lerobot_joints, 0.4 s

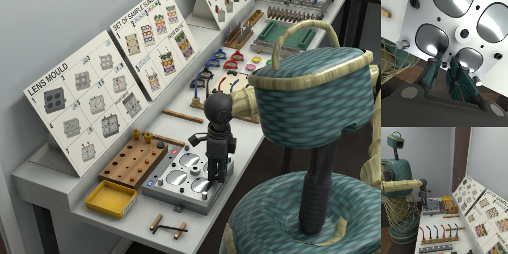R joints 100 49 78 124 -87 -83 25, 616 -146 76, 0 0 -100, 75 -66 0, 20. Torso joints 582. Base. Camera -404 477 1115, 72 -37 -59, -47 -88 -1
{"j1.pos": 100.5, "j2.pos": 49.4, "j3.pos": 78.3, "j4.pos": 123.9, "j5.pos": -87.1, "j6.pos": -82.8, "j7.pos": 25.1, "grip.pos": 18, "t1.pos": 581.6, "forward.pos": 0.0, "left.pos": 0.0, "turn_left.pos": 0.0}

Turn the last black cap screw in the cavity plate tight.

{"j1.pos": 99.4, "j2.pos": 49.4, "j3.pos": 79.0, "j4.pos": 123.8, "j5.pos": -87.6, "j6.pos": -83.2, "j7.pos": -22.2, "grip.pos": 18, "t1.pos": 584.9, "forward.pos": 0.0, "left.pos": 0.0, "turn_left.pos": 0.0}
